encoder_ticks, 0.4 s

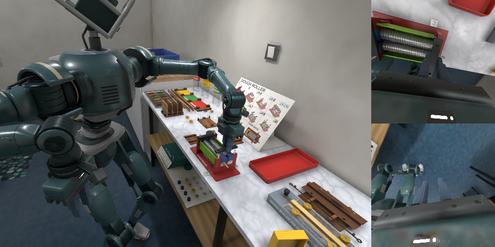R joints 93 96 -92 139 -89 90 28, 270 -346 174, 0 1 -100, 26 -96 -1, 25. L joints 91 30 -99 84 -89 82 -77, 519 136 131, 0 0 -100, 75 -66 0, 17. Torso joints 404. Base. Camera 623 -551 597, -34 81 -48, 91 41 4
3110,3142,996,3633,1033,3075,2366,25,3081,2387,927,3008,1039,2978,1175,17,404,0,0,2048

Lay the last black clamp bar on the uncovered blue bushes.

3110,3142,995,3633,1032,3074,2366,25,3067,2372,917,2984,1031,2960,1168,0,405,0,0,2048
